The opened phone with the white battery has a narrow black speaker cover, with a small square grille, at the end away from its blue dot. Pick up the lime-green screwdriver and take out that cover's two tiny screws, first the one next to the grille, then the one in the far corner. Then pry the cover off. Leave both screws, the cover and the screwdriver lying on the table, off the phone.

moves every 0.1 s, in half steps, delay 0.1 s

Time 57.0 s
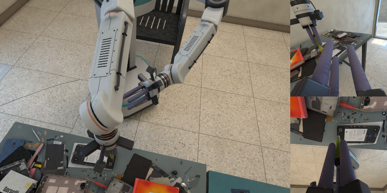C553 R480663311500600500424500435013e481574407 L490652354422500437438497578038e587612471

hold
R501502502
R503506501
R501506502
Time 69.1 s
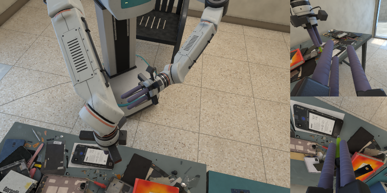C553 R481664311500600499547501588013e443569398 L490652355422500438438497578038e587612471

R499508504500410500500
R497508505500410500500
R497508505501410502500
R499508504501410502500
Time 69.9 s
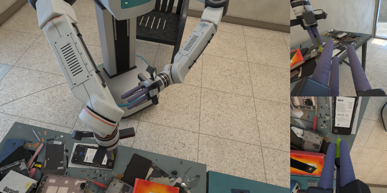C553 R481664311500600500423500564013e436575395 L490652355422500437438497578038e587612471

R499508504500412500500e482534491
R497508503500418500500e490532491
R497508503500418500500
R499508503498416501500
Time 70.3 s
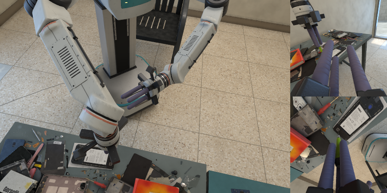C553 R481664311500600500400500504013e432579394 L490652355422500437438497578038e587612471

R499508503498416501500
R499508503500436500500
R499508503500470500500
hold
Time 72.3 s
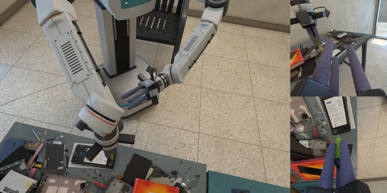C553 R480663311500600500466500594013e437572396 L490652354422500437438497578038e588612472

R499496504500590500500
R499498504500590500500
R501496504500588500500
R501496504500588500500
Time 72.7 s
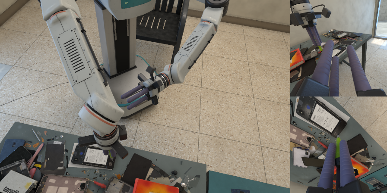C553 R480663311500600500533500594013e441569397 L490652355422500438438497578038e588612471

R501496504500588500500
R499498503500588500500
R499498503500588500500
R501496504500588500500
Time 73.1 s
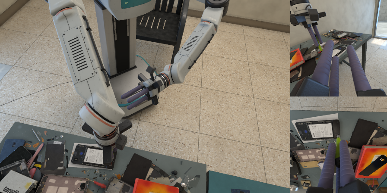C553 R480663311500600500585500553013e446567398 L490652355422500437438497578038e588612471

R501496504500590500500e520506502
R499496504500590500500
R497498503500588500500
R501496504500588500500
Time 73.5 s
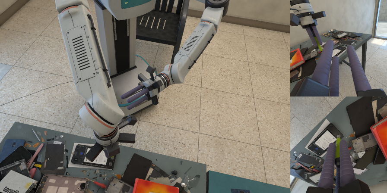C553 R480663311500600500599500487013e450566399 L490652355422500437438497578038e588612471

R501496504500588500500
R501496504498588501500
R499498504500588500500
R499498504500588500500e539512504
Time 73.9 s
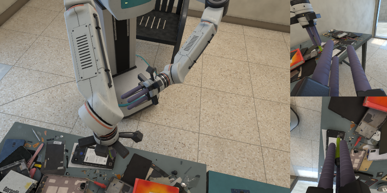C553 R480663311500600500569500427013e455565401 L490652354422500437438497578038e588612471

R499498504500592500500e559516507
R501498504500596500500e572524512
R501498504501596502500e571534510
R501496504501596502500e564540508
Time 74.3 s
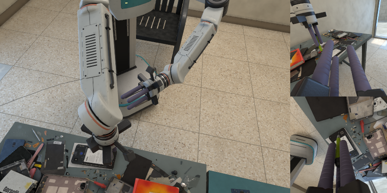C553 R480663311500600500504500400013e467566404 L490652355422500438438497578038e588612471

R501496504500594500500e558544508
R501498504500590500500e549548507
R501498504500578500500e537544502
R501498504500544500500
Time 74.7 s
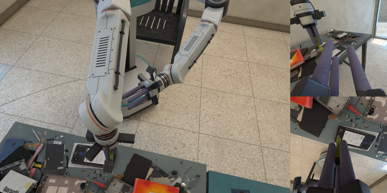C553 R480663311500600500437500422013e480573407 L490652355422500438438497578038e588612471

hold
hold
hold
R501500502
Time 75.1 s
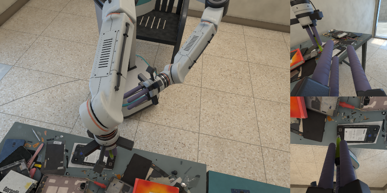C553 R480663311500600500423500436013e482575407 L490652355422500437438497578038e587612471

R501504504
R501506504
R501504504497500499500
R501504502
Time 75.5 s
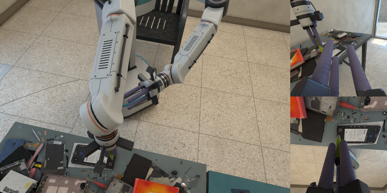C553 R481664311500600501424500435013e482576407 L490652355422500437438497578038e587612471

R501506504500494500500
R499506503500462500500e480500490
R499506504500428500500e463484485
R499506504500412500500e447476482
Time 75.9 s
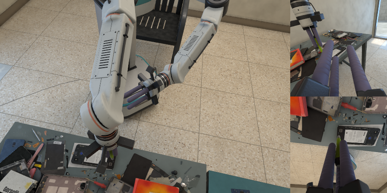C553 R481664311500600500432500427013e481575407 L490652355422500438438497578038e587612471

R499506504500404500500e439478481
R499506503500402500500e434486478
R499506503500406500500e431492477
R499506504500408500500e429498478
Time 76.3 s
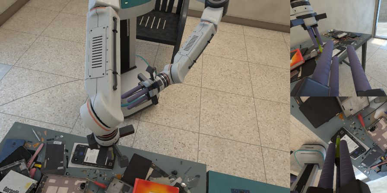C553 R480664311500600500496500400013e469568404 L490652355422500438438497578038e587613471

R499506504499408498500e435506478
R499506504501410497500
R499506504500410500500
R499506504501410502500
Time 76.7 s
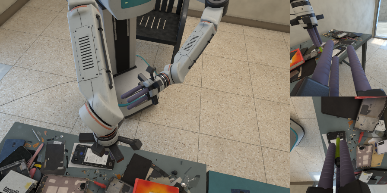C553 R481664311501600500561499421013e456566401 L490652355422500437437497578038e587612471

R499506504501412502500
R497506503500412500500
R497506505500410500500
R497506505500410500500
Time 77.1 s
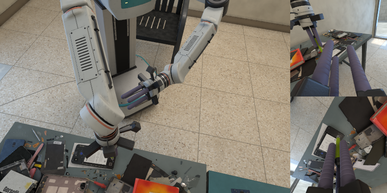C553 R481664310500600500597500477013e451567399 L490652355422500437438497578038e587612471

R497506505500412500500e477520489
R497506505500412500500
R497506505501412502500
R499506504501410502500
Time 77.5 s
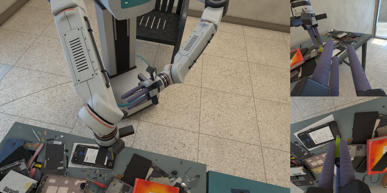C553 R481664311501600499590500544013e446568398 L490652355422500437438497578038e587612471

R499506504500410500500
R497506503500412500500
R497506503500412500500
R499506503500410500500e482528491
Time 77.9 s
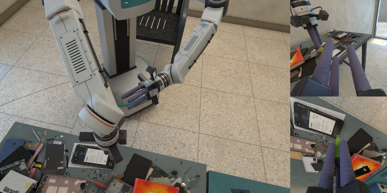C553 R481664311500600500542500591013e442570397 L490652355422500437438497578038e587612471

R499506504498410501500
R497504505498412501500
R499504504501410502500
R499504504501410502500
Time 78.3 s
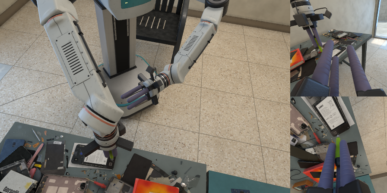C553 R480664311501600499476501597013e437573396 L490652355422500437438497578038e587612471

R499504504500412500500
R497504505500412500500
R499504504500410500500e491528492
R499504504500410500500
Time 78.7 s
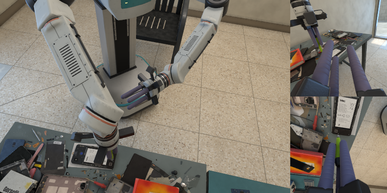C553 R480664311500600500420500560013e434576395 L490652355422500437438497578038e587612471

R499504504500412500500
R499504504498414501500
R499504504500414500500
R499504504500414500500
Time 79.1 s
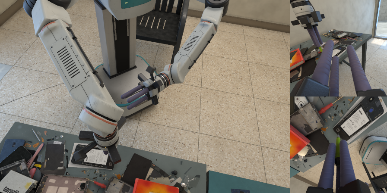C553 R480664311500600499400500497013e431579394 L490652355422500437438497578038e587612471

R499504504500424500500e496528493
R499504504500454500500
hold
hold
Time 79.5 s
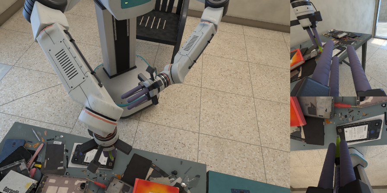C553 R480664310500600499415500447013e429582394 L490652355422500437438497578038e588612471

hold
R502494506
R502486506500506500500
R499486504500536500500
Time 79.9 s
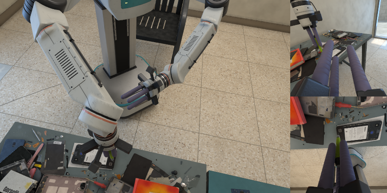C553 R480664311500600500415500447013e429582394 L490652354422500437438497578038e588612471

R499492504500570500500
R501494504500584500500
R501496504502584499500
R501496502502584499500
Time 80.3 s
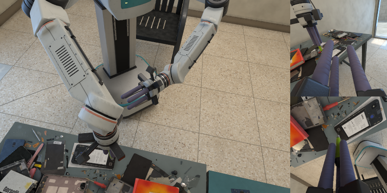C553 R480663311500600500400500496013e430579395 L490652355422500437438497578038e588612472

R501496504500586500500
R499496504500588500500
R499496504500590500500e519498500
R501496504500588500500
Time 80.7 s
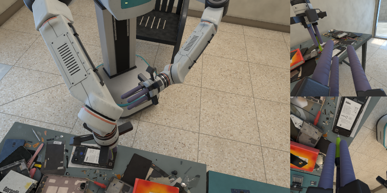C553 R480662311500600500419500559013e433575395 L490652355422500438438497578038e588612471

R499498504500588500500
R499498503500588500500
R501496504500588500500
R499496504500588500500
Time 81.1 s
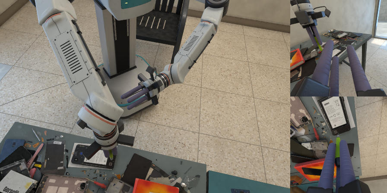C553 R480663311500600500474500597013e436572396 L490652354422500437438497578038e588612471

R501496504500588500500
R501496504502590499500e521504499
R501496504502588499500
R499498503500588500500
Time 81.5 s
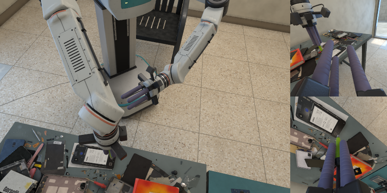C553 R481662311500600500541500591013e441570397 L490652355422500437437497578038e588612471

R501498502498588501500
R499496504500588500500
R499496504500588500500
R499496504500588500500
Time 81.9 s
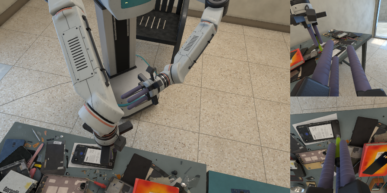C553 R480663311500600500589500545013e445567398 L490652355422500438438497578038e587612471

R501498504500590500500
R501498504500588500500
R499496504500588500500
R499496504500588500500
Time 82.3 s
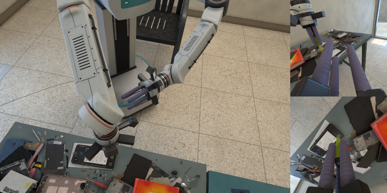C553 R480663311500600500598500479013e450566400 L490652354422500438438497578038e587612471

R499496503500588500500
R501496502500588500500
R501498504500588500500
R499498504500588500500e535512503
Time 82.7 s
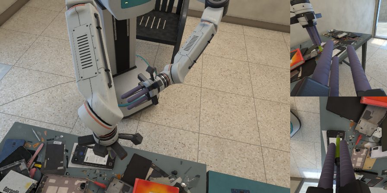C553 R480662311500600500562500422013e455565401 L490652354422500437438497578038e587612471

R499498504500592500500e556516509
R501498504500596500500e570522512
R501498504500596500500e572530512
R499496504500596500500e566538509
